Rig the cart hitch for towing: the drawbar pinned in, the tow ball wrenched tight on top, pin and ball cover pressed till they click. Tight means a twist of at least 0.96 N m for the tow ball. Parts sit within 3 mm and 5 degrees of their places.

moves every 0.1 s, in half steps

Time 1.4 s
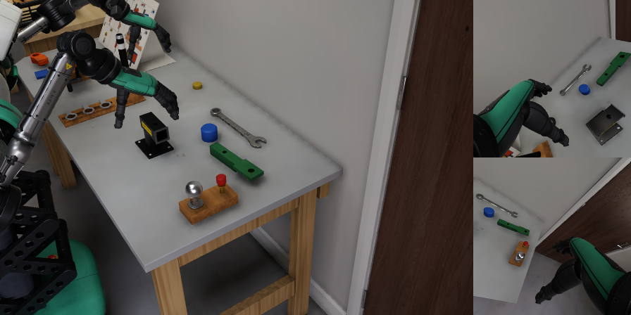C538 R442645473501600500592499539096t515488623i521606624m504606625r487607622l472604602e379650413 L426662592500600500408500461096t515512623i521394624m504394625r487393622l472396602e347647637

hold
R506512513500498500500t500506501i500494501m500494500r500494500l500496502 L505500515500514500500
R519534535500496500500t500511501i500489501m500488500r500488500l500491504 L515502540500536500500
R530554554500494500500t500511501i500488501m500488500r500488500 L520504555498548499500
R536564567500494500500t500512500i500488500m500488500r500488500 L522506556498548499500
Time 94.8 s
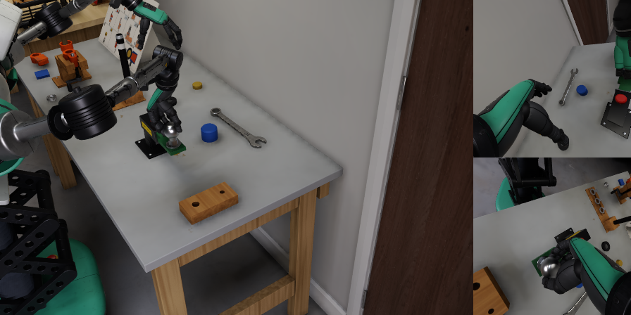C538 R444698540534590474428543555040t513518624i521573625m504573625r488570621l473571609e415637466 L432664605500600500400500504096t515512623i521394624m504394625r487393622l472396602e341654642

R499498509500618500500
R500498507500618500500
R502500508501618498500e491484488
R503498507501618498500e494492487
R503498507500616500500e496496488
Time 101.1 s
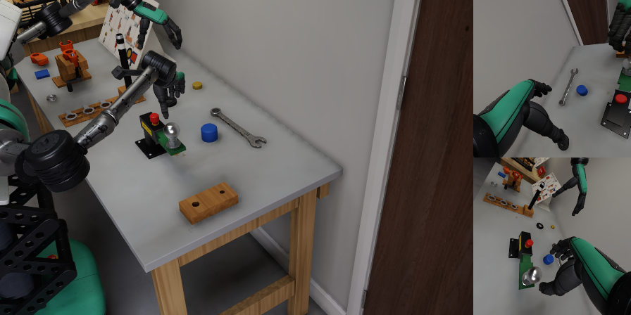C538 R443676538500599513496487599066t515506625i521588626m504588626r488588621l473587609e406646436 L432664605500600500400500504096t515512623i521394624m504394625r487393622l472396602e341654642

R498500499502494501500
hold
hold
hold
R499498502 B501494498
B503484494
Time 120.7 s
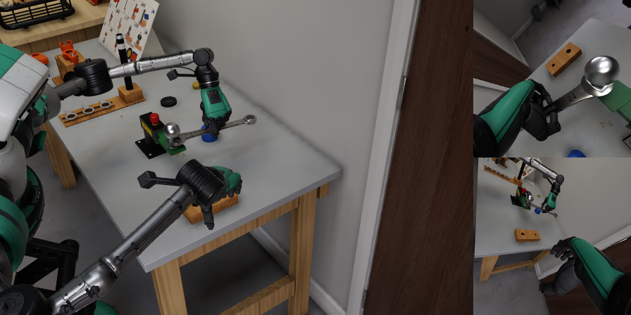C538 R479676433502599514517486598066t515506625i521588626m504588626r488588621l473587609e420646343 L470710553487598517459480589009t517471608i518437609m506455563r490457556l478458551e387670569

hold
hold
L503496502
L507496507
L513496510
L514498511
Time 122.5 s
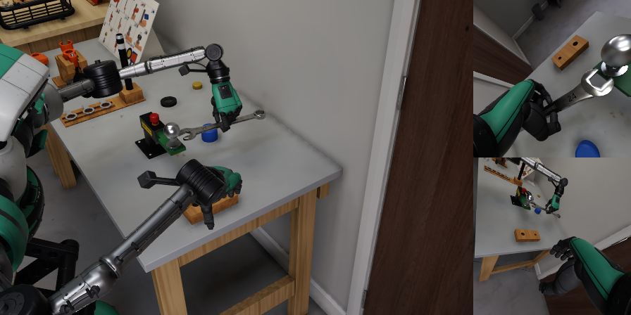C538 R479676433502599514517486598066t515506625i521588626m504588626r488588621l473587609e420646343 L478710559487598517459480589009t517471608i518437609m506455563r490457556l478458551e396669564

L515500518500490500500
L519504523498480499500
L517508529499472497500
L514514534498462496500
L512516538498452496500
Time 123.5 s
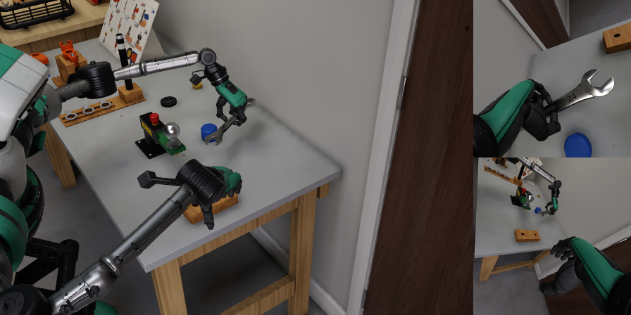C538 R479676433502599514517486598066t515506625i521588626m504588626r488588621l473587609e420646343 L485719576486599503410486540009t517471608i518437609m506455563r490457556l478458551e390672568

L508520537500442493500
L508520537500442493500
L506522539501444494500
L508522540503444495500
L508522537503442495500
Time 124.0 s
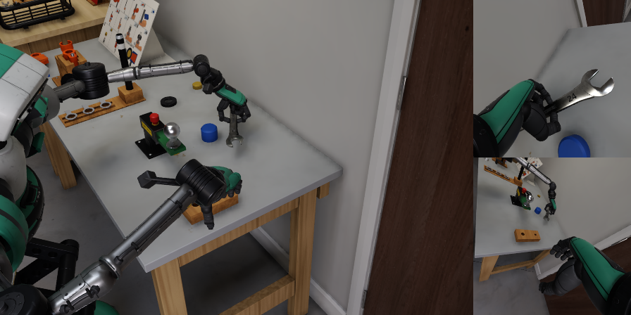C538 R479676433502599514517486598066t515506625i521588626m504588626r488588621l473587609e420646343 L487725586492600498401492490009t517471608i518437609m506455563r490457556l478458551e385674570

L509522536504442493500e497498501
L507520535504446493500e503498499
L506520532503454495500
L504526524504462498500
L504526517503472499500
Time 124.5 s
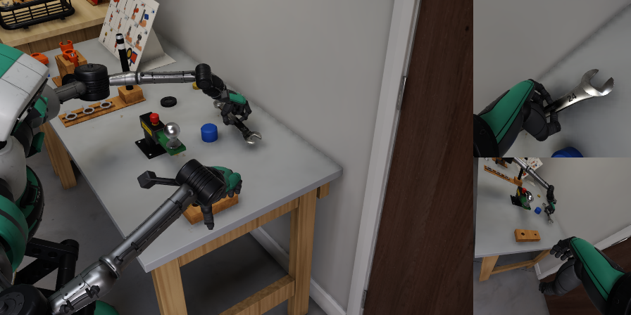C538 R479676433502599514517486598066t515506625i521588626m504588626r488588621l473587609e420646343 L489732595498600498415497447009t517471608i518437609m506455563r490457556l478458551e386675569

L503526511503480499500
L501522506
L500520500
L497514501
L497510501
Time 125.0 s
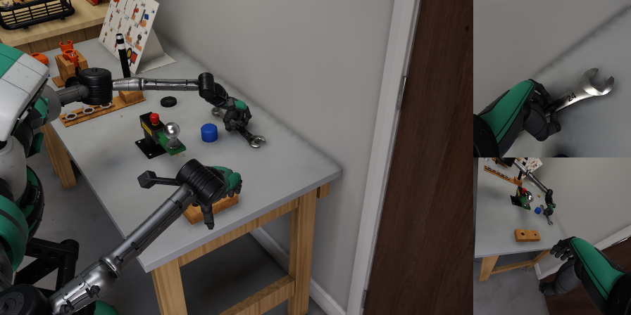C538 R479676433502599514517486598066t515506625i521588626m504588626r488588621l473587609e420646343 L490738596498600499420498440009t517471607i517437609m506455563r490457556l478458551e388677568

L499508502
L500508500
Lt503487493i503513493
hold
hold
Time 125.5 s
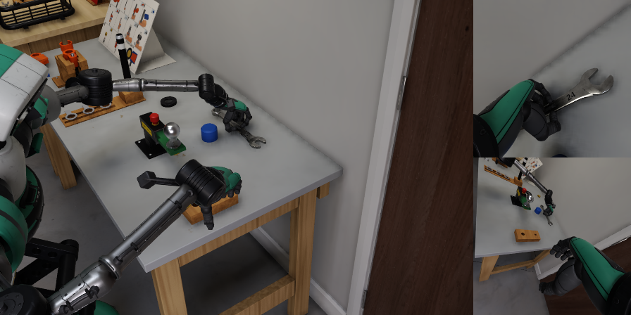C538 R479676433502599514517486598066t515506625i521588626m504588626r488588621l473587609e420646343 L489739596498600499420498440010t518470605i518435610m506455563r490457556l478458551e388677567

Lt501493497i500508497
L500502500t499500500i499500500
Lt499501500i499499500
Lt500502500i500499500
Lt500503500i500498500
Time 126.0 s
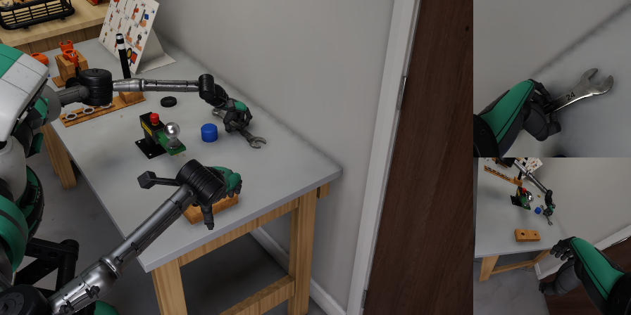C538 R479676433502599514517486598066t515506625i521588626m504588626r488588621l473587609e420646343 L490739596498600499420498440012t517471605i517433610m506455563r490457556l478458551e388678567

Lt500503501i500497500
L498498499t499509502i499491499m500501504r500500503l501502502
L500494500t498511502i498486498m500502507r500501504l500501503
L500476500t498508500m500501507r500502507l501502505
L500454500t499503500i499497499m500500506l500501503
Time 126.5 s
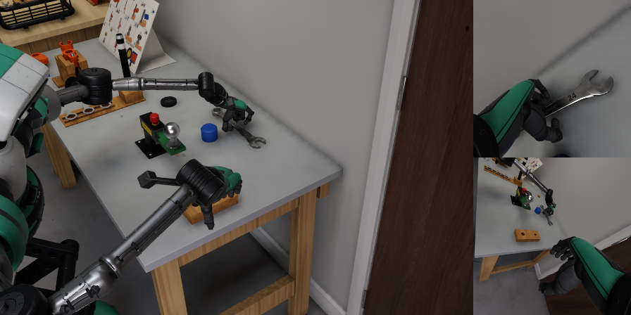C538 R479676433502599514517486598066t515506625i521588626m504588626r488588621l473587609e420646343 L490736596498600499420498440030t515483607i516419608m506457570r490459562l478460555e388677568

L500442500t500501500i500502500m500499504r499499503
L500446500r500500502l500500502
L500460500m500500502r500500502
L498474499
L500486500r500501501l500500502
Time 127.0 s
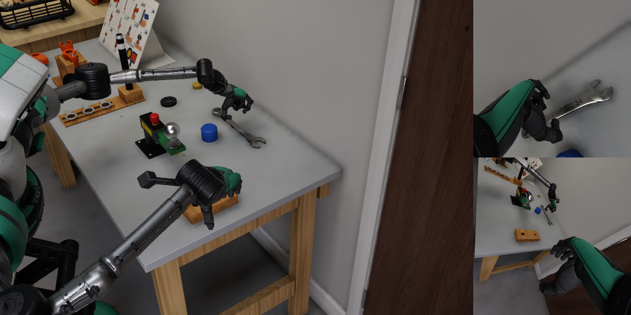C538 R479676433502599514517486598066t515506625i521588626m504588626r488588621l473587609e420646343 L489726596498600499420498440029t515484607i516422608m506457574r490459565l478460558e387674569

Lr500501501
Ll501500501
Ll501501501
Lt501500500
Lt501502503i500497505m500500504r500500501
Lt502509512i501489514m499498520r500502512l500501504
Lt502518516i502479516m498478542r498492537l501500525
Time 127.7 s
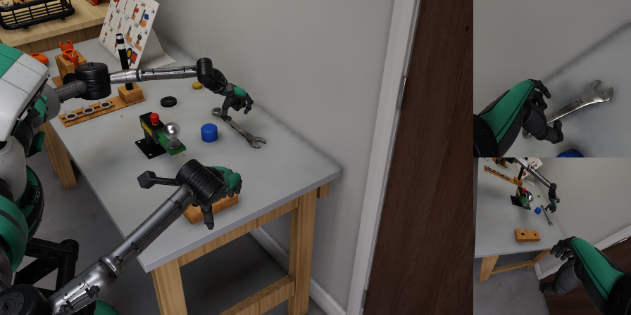C538 R479676433502599514517486598066t515506625i521588626m504588626r488588621l473587609e420646343 L490726596498600499420498440040t517490616i516413619m506457589r490462575l479462563e387673569

Lt499524511i504478509m498445544r497460553l497476545
Lt500518504i505487502m499447527r495435539l493446540
Lt498509500i503495499m500462507r498451517l492443517
Lt498503499m500483499r501476500l496460496
Lr502489498l500484494
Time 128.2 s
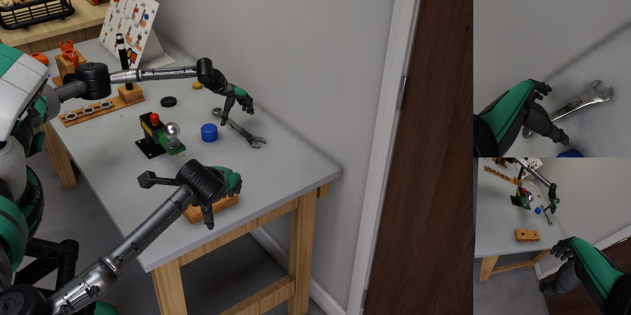C538 R479676433502599514517486598066t515506625i521588626m504588626r488588621l473587609e420646343 L490726596498600499420498440096t515511623i521394624m504395625r487400623l471401605e387673569

L497496498500502500500t499498500i500507501m500503499r501497498l501502501
L484482492501522498500t500492501i500512501m500511500r500506499l500504502
L469466486501544498500t500490501i500508501m500513500r500511500l500504502e454482526
L456458480501564498500t500492501i500505500m500506500r500505500l500503501
L449458476498576499500t500494500i500504500m500504500r500504500
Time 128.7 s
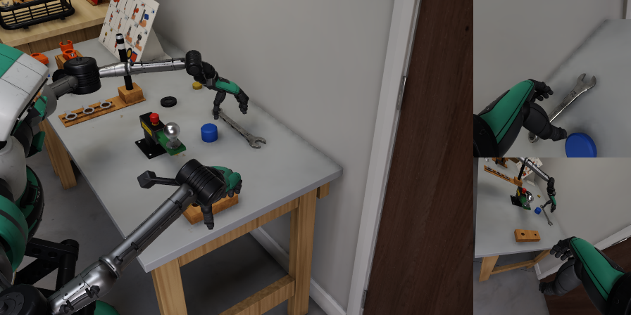C538 R479676433502599514517486598066t515506625i521588626m504588626r488588621l473587609e420646343 L483719593498600500404499471080t515501624i521406625m504406625r487406622l472406607e378671573

L443466474498584499500t500496500i500503500m500501500
L442474472499588497500t500488501i500506501m500504501
L446488474499582497500t500499500i500501500m500501500
L454500476498572499500
L464510482498558499500
